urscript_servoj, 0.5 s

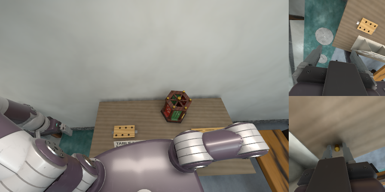R joints 95 75 50 82 0 -28 -67, 45 -363 19, 0 -1 -100, -47 -88 1, 36. L joints 38 6 24 124 0 27 -38, 277 360 407, -1 -1 -100, 0 -100 1, 94. Torso joints 955. Base. Camera 10 -15 1019, 55 -12 -83, -21 -98 0
servoj([1.6575, 1.3074, 0.8724, 1.4334, 0.0023, -0.4860, -1.1664]) # right
rq_move(157) # right
servoj([0.6693, 0.1070, 0.4118, 2.1561, -0.0009, 0.4760, -0.6692]) # left
rq_move(0) # left
set_torso([0.955])
set_base([0.000, 0.000, 0.0000])

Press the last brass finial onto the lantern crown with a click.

servoj([1.6420, 1.2913, 0.8757, 1.4473, 0.0031, -0.4863, -1.1516]) # right
rq_move(255) # right
set_base([0.000, 0.000, -0.0001])
